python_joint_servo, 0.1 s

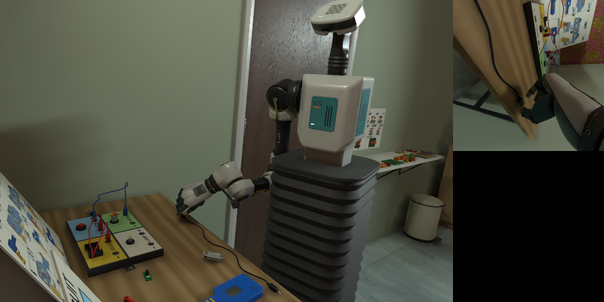R joints -16 2 115 -42 -67 6, 325 -367 26, -14 -62 -77, 98 -21 0, 14, tips 15 27 124, 15 67 125, 7 44 74, -10 40 66, -21 40 59. Torso joints 350. Base. Camera 1079 367 501, -78 -58 -22, -61 79 7
arm.servo_j([-0.273, 0.028, 2.004, -0.730, -1.170, 0.102])
arm.gripper.move(0.014)
arm.move_thumb(0.015, 0.027, 0.124)
arm.move_index(0.015, 0.067, 0.125)
arm.move_middle(0.007, 0.044, 0.074)
arm.move_ring(-0.010, 0.040, 0.066)
arm.move_little(-0.021, 0.040, 0.059)
torso.move(0.350)
base.move(0.000, 0.000, 0.000)

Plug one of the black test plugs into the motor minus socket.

arm.servo_j([-0.276, 0.030, 1.985, -0.734, -1.153, 0.118])
arm.move_thumb(0.016, 0.027, 0.124)
arm.move_ring(-0.010, 0.040, 0.065)
